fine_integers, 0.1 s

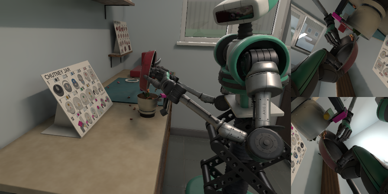R 491 -115 1009, 85 35 39, -44 89 16, 0, tips 16 41 124, 20 52 126, 5 52 126, -13 55 121, -27 53 108. L 482 91 1035, 90 -34 26, 32 94 14, 0, tips 16 -40 124, 23 -52 126, 3 -52 125, -11 -53 120, -27 -58 109. Base. Camera 332 1004 1244, 16 -94 -32, -98 -17 3
49067,-11462,100927,-1247,11760,4974,0,1551,4056,12442,2034,5221,12593,525,5222,12562,-1251,5501,12145,-2688,5280,10817,48221,9073,103529,3305,12625,-1861,0,1642,-4036,12401,2263,-5236,12629,288,-5188,12531,-1136,-5272,11990,-2685,-5761,10859,0,0,0

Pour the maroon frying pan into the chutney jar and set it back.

48965,-11369,101070,-1217,11728,5004,0,2024,7953,10242,1933,3108,11587,508,4227,12045,-1221,5039,11939,-2688,5276,10815,48075,9000,103555,3319,12630,-1859,0,2027,-7593,10419,1847,-3111,11623,385,-4558,12212,-1105,-5154,11964,-2687,-5796,10859,2,2,0
